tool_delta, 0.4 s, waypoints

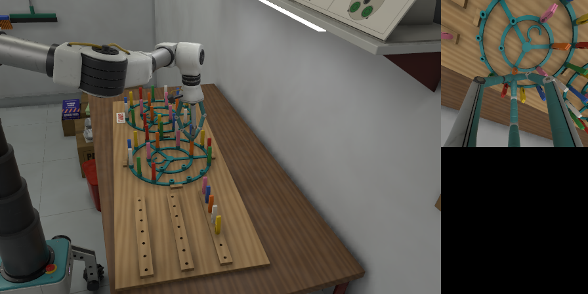R -54 668 1089, 4 100 -1, -22 2 98, 0, tips 0 -7 200, 5 1 196, -5 1 197. Base. Camera 769, 4 54 84, 100 -7 0

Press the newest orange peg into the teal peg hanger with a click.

R500484485500502500500t500499500i501500500m500499500 B500500500
